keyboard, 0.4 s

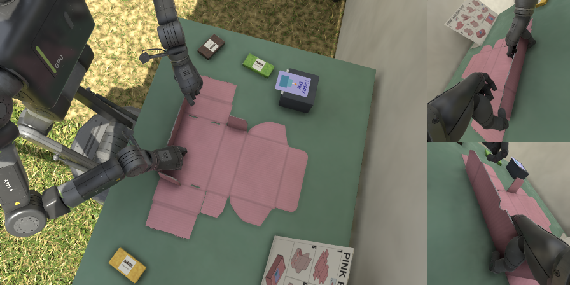R -110 1154 331, 1 100 1, 91 -2 41, 29, tips 16 16 107, 16 76 107, 6 44 74, -10 40 66, -21 39 60. L -61 1073 542, 0 100 1, -46 -1 89, 29, tips 16 -16 107, 16 -77 107, 6 -44 74, -10 -40 66, -21 -39 60. Base. Camera 1153, 3 94 33, 100 -3 0

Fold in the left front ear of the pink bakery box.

R> z4 index 0 1 0 L> a3 f29 w1 q1
